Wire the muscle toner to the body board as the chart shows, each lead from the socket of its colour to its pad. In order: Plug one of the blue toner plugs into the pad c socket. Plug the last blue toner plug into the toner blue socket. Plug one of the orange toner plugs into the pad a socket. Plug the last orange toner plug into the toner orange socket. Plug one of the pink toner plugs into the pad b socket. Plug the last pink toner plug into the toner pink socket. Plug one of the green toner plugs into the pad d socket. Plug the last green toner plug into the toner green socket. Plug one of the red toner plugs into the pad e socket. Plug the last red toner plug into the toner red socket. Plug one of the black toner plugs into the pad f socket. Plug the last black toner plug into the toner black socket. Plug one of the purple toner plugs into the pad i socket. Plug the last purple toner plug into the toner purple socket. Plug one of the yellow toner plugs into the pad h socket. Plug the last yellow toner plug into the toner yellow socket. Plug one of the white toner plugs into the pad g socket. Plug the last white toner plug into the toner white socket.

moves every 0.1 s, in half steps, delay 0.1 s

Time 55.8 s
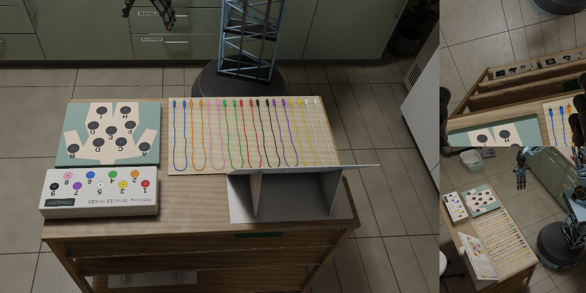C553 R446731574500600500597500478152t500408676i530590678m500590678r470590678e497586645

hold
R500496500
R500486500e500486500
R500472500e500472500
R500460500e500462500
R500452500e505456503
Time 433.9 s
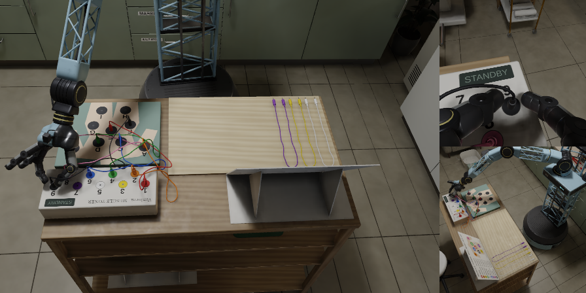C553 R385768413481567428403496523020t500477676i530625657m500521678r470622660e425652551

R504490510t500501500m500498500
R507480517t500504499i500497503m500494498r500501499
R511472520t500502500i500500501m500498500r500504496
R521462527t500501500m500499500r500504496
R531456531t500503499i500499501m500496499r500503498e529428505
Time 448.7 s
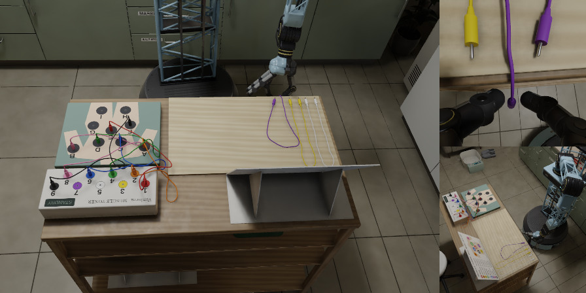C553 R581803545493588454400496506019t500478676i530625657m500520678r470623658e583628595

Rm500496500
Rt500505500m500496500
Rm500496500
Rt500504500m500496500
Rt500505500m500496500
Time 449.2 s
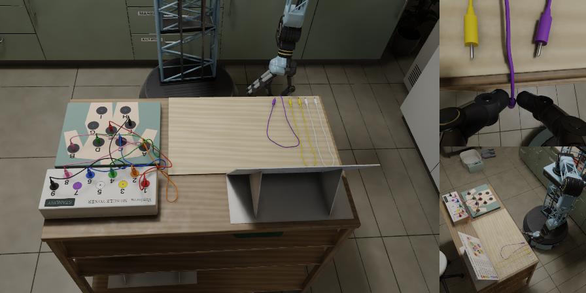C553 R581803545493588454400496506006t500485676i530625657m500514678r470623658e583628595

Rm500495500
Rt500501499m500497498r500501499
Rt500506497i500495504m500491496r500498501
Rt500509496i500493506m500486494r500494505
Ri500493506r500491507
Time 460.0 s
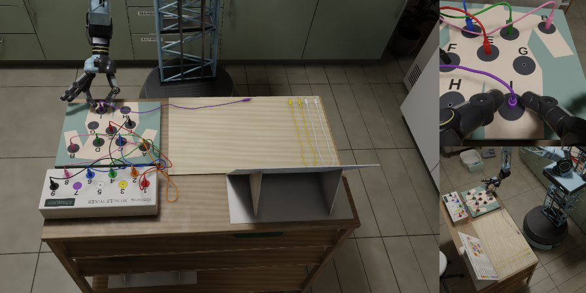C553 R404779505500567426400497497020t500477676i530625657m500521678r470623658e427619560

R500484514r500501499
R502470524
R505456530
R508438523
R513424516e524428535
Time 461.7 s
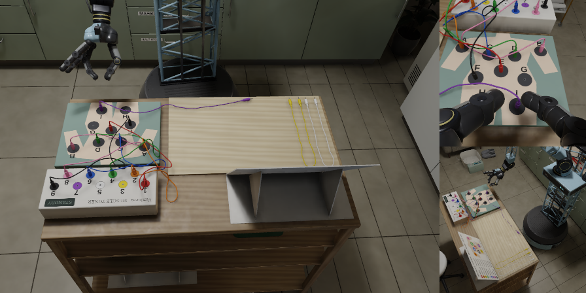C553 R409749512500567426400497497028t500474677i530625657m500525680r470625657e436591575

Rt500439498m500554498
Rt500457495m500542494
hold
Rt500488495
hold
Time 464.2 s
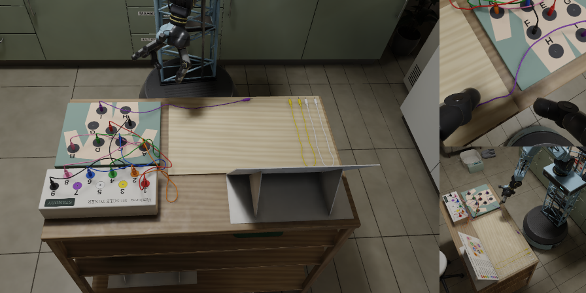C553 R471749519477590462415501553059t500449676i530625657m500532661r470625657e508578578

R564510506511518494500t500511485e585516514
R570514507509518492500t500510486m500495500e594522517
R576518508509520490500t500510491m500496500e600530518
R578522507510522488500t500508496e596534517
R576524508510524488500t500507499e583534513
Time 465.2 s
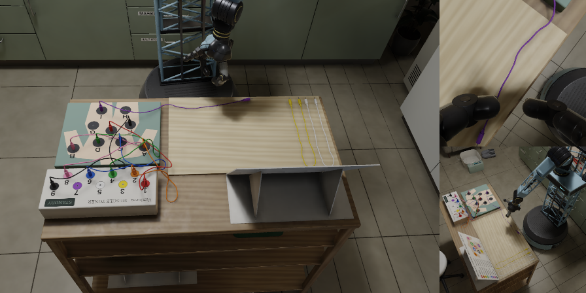C553 R512761523485598487445503583024t500474658i530625657m500522660r470625657e549593585

R574526508510522486500t500501500i500499500m500500499r500499500e531528501
R572526508508520487500t500501500m500499500
R568526509508520487500t500502500i500502498m500502501
R560526508506518489500r500505496
R552526506507514491500i500501500r500505496
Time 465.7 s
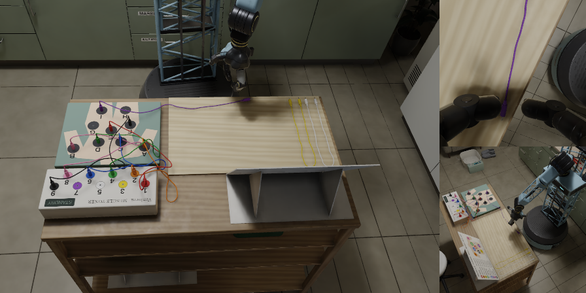C553 R532768526495600496463502593022t500475658i530624657m500520660r470620661e557601585

R543526505505510493500t500501500
R533524503503508493500
R523524504501506496500
R516524501
R512524502
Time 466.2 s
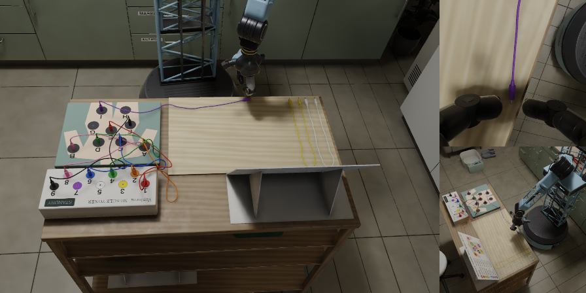C553 R541774527499600500471500596022t500476658i530625657m500521660r470624657e560606583

R509524503
R506522501
R506520501
R506516501
R506512501
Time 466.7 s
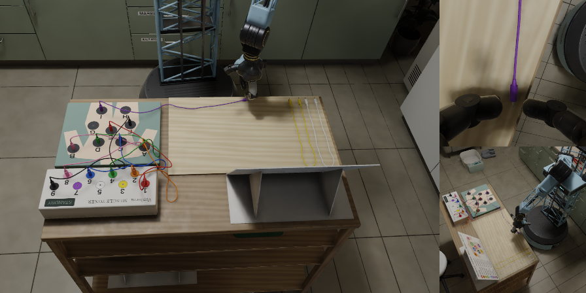C553 R544781527500600500471500596022t500476658i530625657m500521660r470625657e561610581

R504508501
R502506500
R502504500
hold
hold
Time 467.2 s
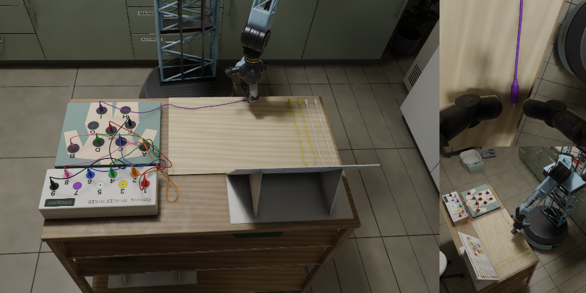C553 R545783527500600500471500596022t500476658i530625657m500521660r470625657e561612580

R500508502
R501518504
R501526506
R501532506
R501530504500500498500
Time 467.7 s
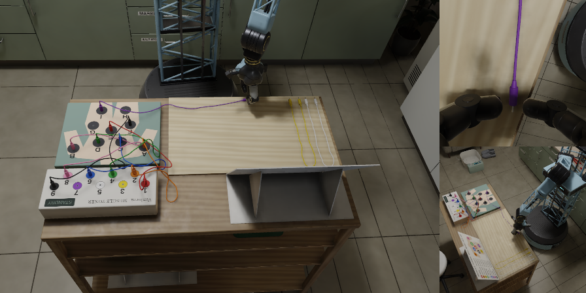C553 R545788528500600500471500596022t500476658i530625657m500521660r470625657e561616577

R502522502
R500514500
R500510502
hold
hold
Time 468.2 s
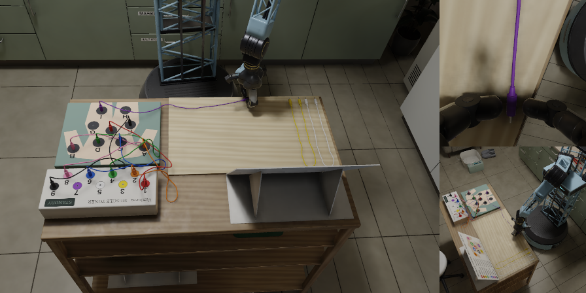C553 R546793529500600500471500596022t500476658i530625657m500521660r470625657e560618575

hold
Rt500503500m500497500
Rt500505500m500495500
hold
Rt500504500m500495500
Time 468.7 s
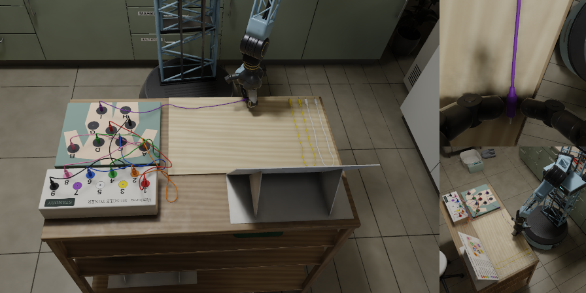C553 R546792529500600500471501596014t500480658i530625657m500517660r470625657e560618574

Rt500503500m500495500
Rt500503500m500495500
Rt500504500m500495500
Rt500504500m500495500
Rt500500499m500499499
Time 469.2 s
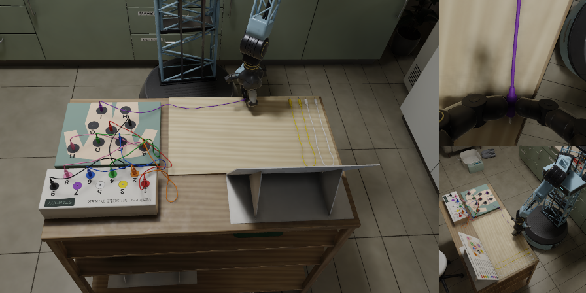C553 R546792529500600500471501596005t500483658i530625657m500512661r470625657e560618574

Rt500501498i500498502m500496497r500498502
R500500500i500493506r500493506
R500496500t500503498i500492507m500495497r500492507
R500488500t500503499i500491507r500492507
R500484500i500493505r500493506
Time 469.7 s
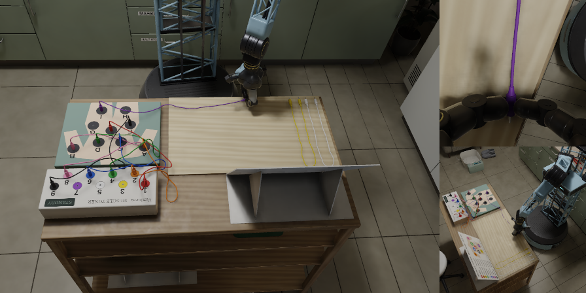C553 R546791529501600499471501596004t500483657i530617664m500511659r470617663e560617575

R500480500i500495504m500496499r500494504
R498480500i500493504r500496503
R500482500i500494504
R500488500i500497502m500495498r500502499
R500492500t500503499i500495503
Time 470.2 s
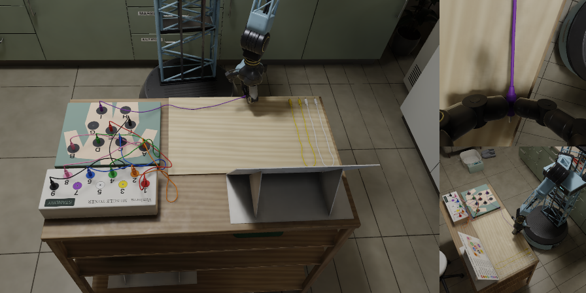C553 R546787529501600499471501596004t500483658i530608670m500511660r470610669e560614577

hold
Ri500497501
Ri500498501
Ri500498501
R496498501502498500500i500496502
R492496501500494500500
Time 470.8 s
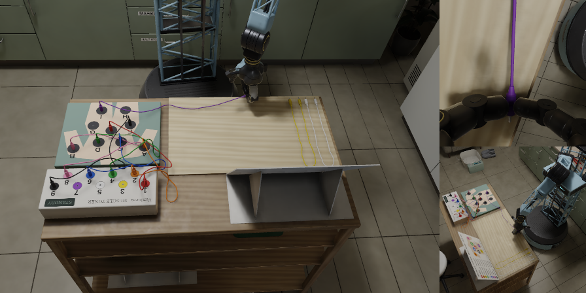C553 R546786529501600500471500596004t500483658i530602673m500511660r470611668e560613578

R482494499500488500500
R474488500500482500500
R464484500500476500500
R454480501500472500500
R448478502500468500500
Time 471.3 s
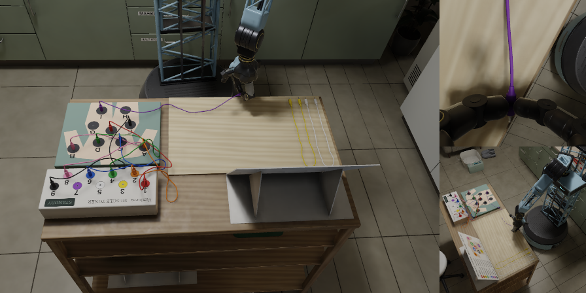C553 R537783529500600500453500588004t500483658i530600674m500511660r470611668e552608574

R445474501500464500500
R443474501502464500500
R443476501502464500500
R440482506500464500500
R437486508500464500500
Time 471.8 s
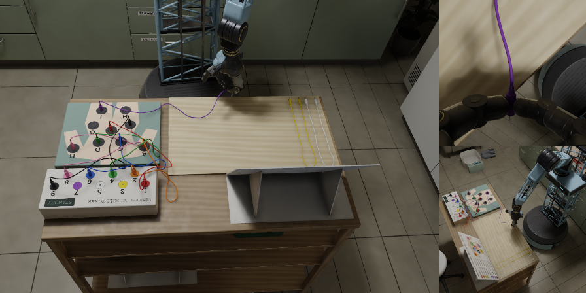C553 R524777529501600500428500569004t500483658i530600674m500511660r470611668e539601570

R429492514502464500500
R426500516500464500500
R425508522500464500500
R425514524500466500500
R425516526500468500500
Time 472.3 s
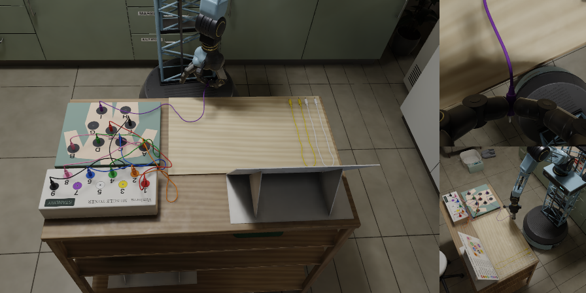C553 R504777534500600500409500540004t500483658i530600674m500511660r470611668e516596564

R423518527502470500500
R423518527500470500500
R428520528500470500500
R429520526498470498500
R437522522494474499500
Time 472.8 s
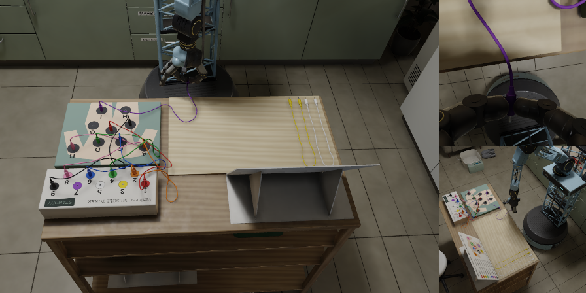C553 R482783542500600499400500508004t500483658i530600674m500511660r470611668e483599557

R448524519490480500500
R460530515486484500500e395530493
R472536513478488500500e391546489
R483542507469494497500e379562489
R492546503465498496500e376584488
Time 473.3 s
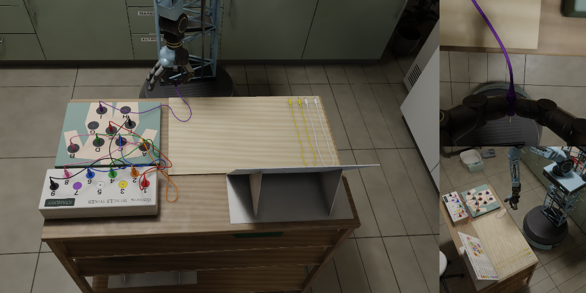C553 R472791546501598482400500494004t500483658i530600674m500511660r470611668e454609554

R498548500463500496500e383602489
R502550500461502496500e404614483
R502554502463502496500e432622479
R504560501467502497500
R502570500473500496500
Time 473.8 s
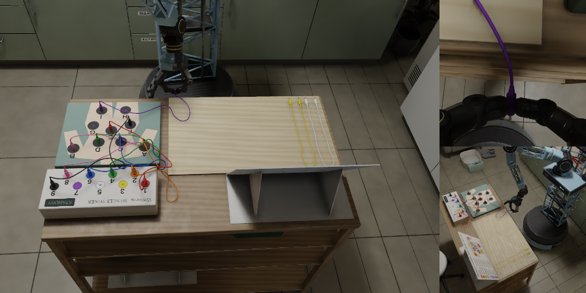C553 R472804545503589454400500493004t500483658i530600674m500511660r470611668e435632551

R500578498479500497500
R499582496486500498500
R501584496
R499580496
R499572496
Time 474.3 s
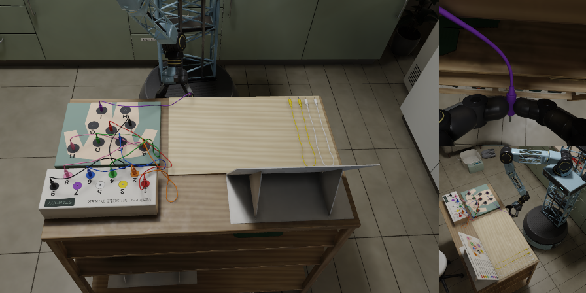C553 R472827543504582443400500493004t500483658i530600674m500511660r470611668e427668548

R499562496
R501554496
R501548496
R500538498
R500528498
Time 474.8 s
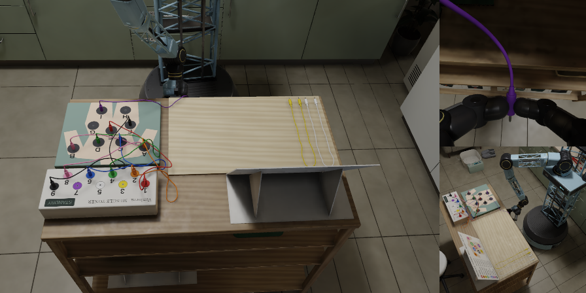C553 R472841542504582443400501493004t500483658i530600674m500511660r470611668e427682548

R500520498
R502514500
hold
hold
Rm500495497
Rt500498504i500503499m500501503r500501499
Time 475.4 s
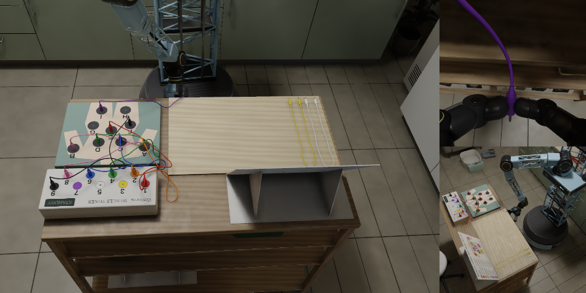C553 R472845541504582443400500493004t500483658i530600674m500511660r470611668e428685549

Rt500477518i500510494m500523517r500506496
Rt500447523i500516490m500556522r500508493
Rt500432515i500516489m500569515r500510492
Rt500446503i500515488m500553502r500510492
Rt500469496i500510492m500527496
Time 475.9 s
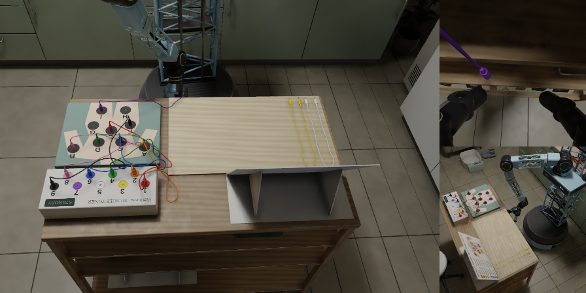C553 R472845541504582443400500493114t500431682i530616664m500569683r470619661e428685548

Rt500486496m500515496
Rt500493498
Rt500495499
Rt500496498
hold
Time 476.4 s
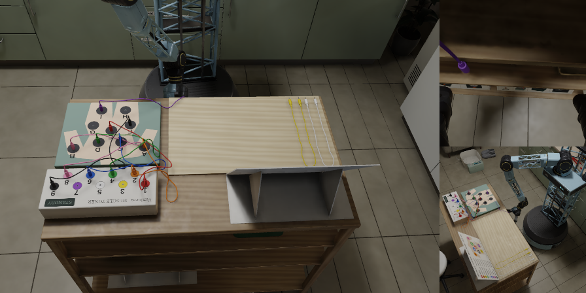C553 R472845541504582443400500493152t500408677i530624657m500591678r470624657e428685548

Rt500500499
hold
hold
hold
hold
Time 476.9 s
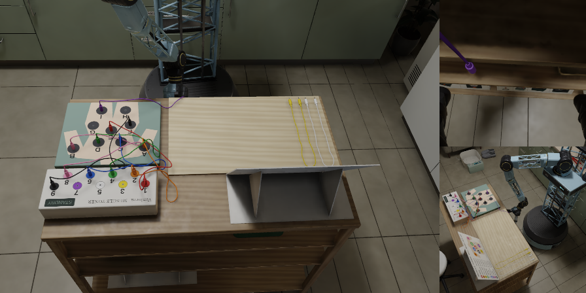C553 R472845541504582443400500493152t500408676i530624657m500591678r470624657e428685548

hold
hold
hold
hold
hold
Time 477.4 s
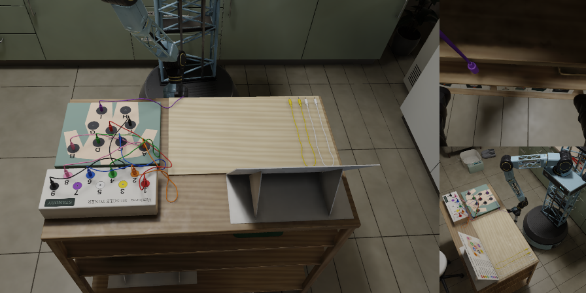C553 R472845541504582443400500493152t500408676i530624657m500591678r470624657e428685548

hold
hold
hold
hold
hold
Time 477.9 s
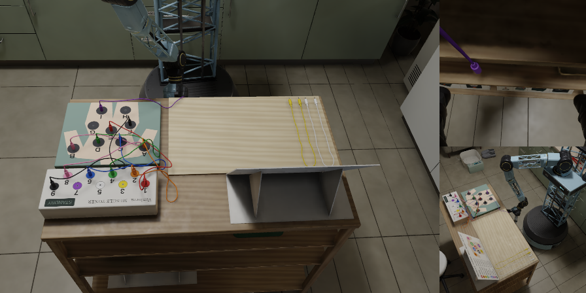C553 R472845541504582443400500493152t500408676i530624657m500591678r470624657e428685548

hold
hold
hold
hold
hold
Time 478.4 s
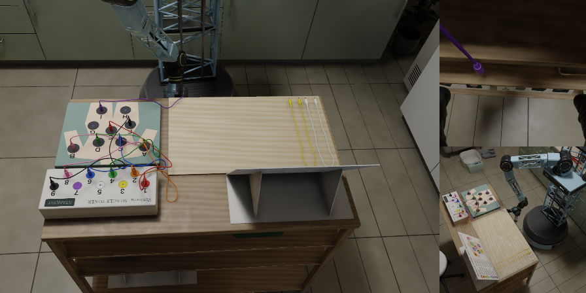C553 R472845541504582443400500493152t500408676i530624657m500591678r470624657e428685548

hold
hold
hold
hold
hold
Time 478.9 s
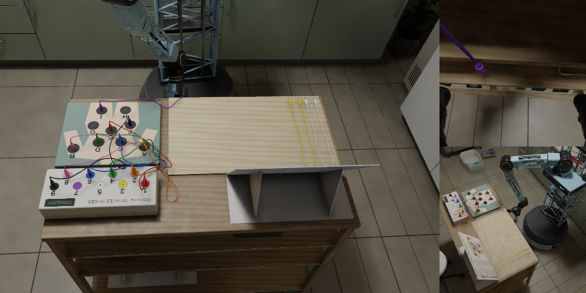C553 R472845541504582443400500493152t500408676i530624657m500591678r470624657e428685548

hold
Rt500501500m500499500
R502498500t500505500m500495500
R504498499t500508500m500492500
R504496501t500510500m500490500
R506496501t500511500m500490500
R508496501t500510500m500490500
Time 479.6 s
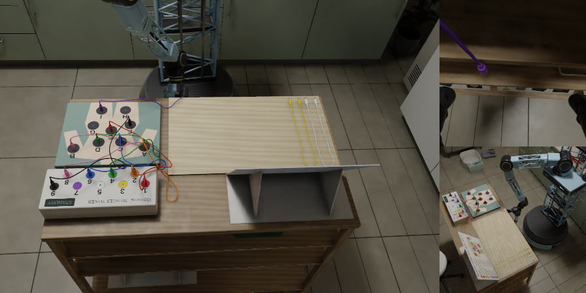C553 R473844541504582443400500493140t500417676i530624657m500581678r470624657e428684548

R508496501t500508500m500489500
R508496501t500506500m500489500
R508496501t500505500m500489500
R508496501t500506500m500489500
R508494501t500507500m500489500
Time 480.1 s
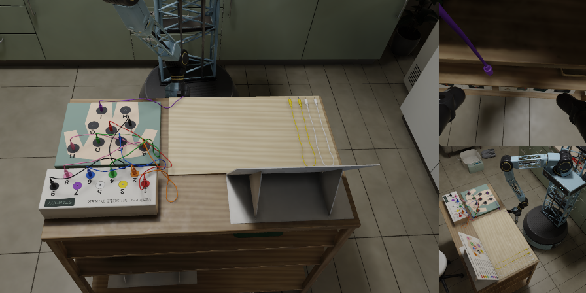C553 R475843541504582443400500493116t500427676i530624657m500566678r470624657e429684548

R506494501t500508499m500489499
R506496499t500508500m500489500
R508496499t500509500m500489500
R508496499498500500500t500509500m500488500
R506496499t500509500m500488500e510502496
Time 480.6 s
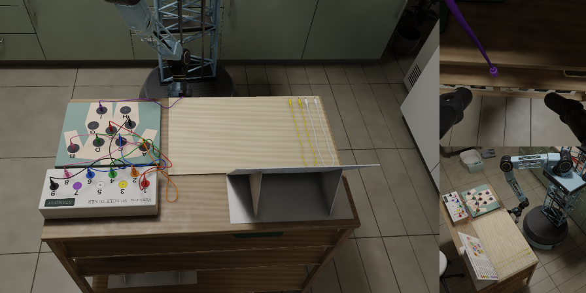C553 R477842541504582443400500493090t500437676i530624657m500550678r470624657e431683547

R506498499t500509500m500488500e508500497
R506498499498500498500t500509500m500488500e504504499
R506498499496500499500t500509500m500488500e500506500
R504498497t500510500m500488500
R503496495498500500500t500511500m500488500
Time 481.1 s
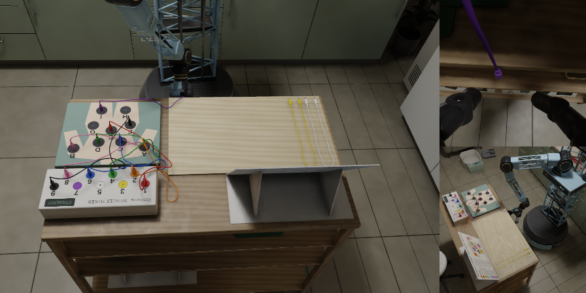C553 R479841541505581441400501493057t500450676i530624657m500531678r470624657e432684546

R503496495496498499500t500512500m500495500
R504498497t500512500m500495500
R504498497496500499500t500513500
R506498497t500513499
R506498497496500499500t500513500
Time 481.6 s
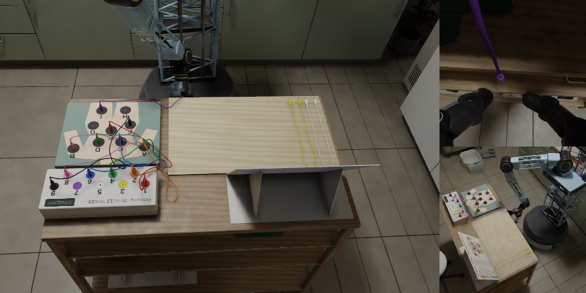C553 R480840540505579439400501493031t500467676i530624657m500521678r470624657e432685547

R504498497t500505498i500498501m500492497r500499501
R504498497496500501500t500501500i500500499m500499500r500500499
R504498497t500502500i500501499m500501500
R506498497498498498500t500504499i500501500m500498499r500499500
R506498497496498499500t500510497i500497503m500489495r500499501
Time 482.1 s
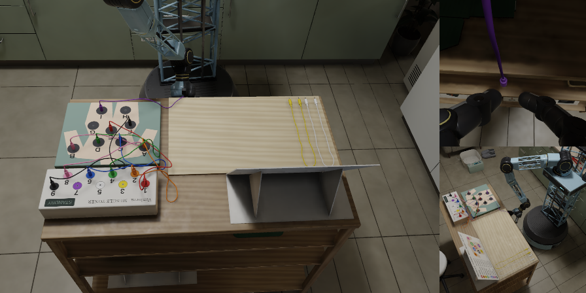C553 R481840539506577436400501493021t500474676i530624657m500518678r470622660e432686547

R504498497496500499500t500502500i500500501m500502501r500505496
R504498497496500499500r500503497
R504498497i500502498m500508503r500505496
R504498499498500498500r500504496
R506498497496500499500r500505496
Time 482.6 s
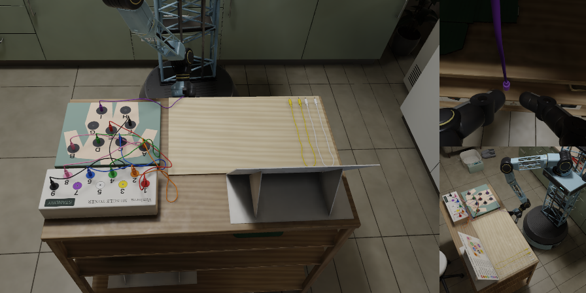C553 R482839538507575434400502492018t500478675i530623658m500520678r470620661e431688547

R504498497i500504497r500505496
R504498497496498501500
R506498497496498499500i500503497r500501499
R504498497r500501499
R502498498498500498500
